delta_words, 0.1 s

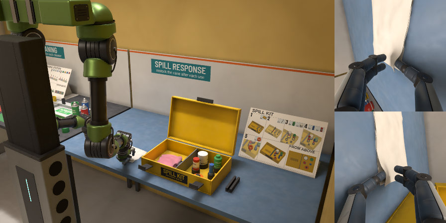R -226 885 1495, 17 60 78, 42 -76 50, 18, tips 0 -18 146, 12 17 147, -12 17 146. L -396 885 1641, 48 67 56, -44 74 -51, 18, tips 0 18 145, 12 -17 147, -12 -17 147. Base. Camera 1736, 0 38 93, 100 1 0

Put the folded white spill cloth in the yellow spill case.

R left 10 up 4 near 12 ccw 1 close 1t500500500i500500500m500500500 L left 10 up 4 near 12 tipaway 0 close 1t500500500i500500500m500500500 B500500500
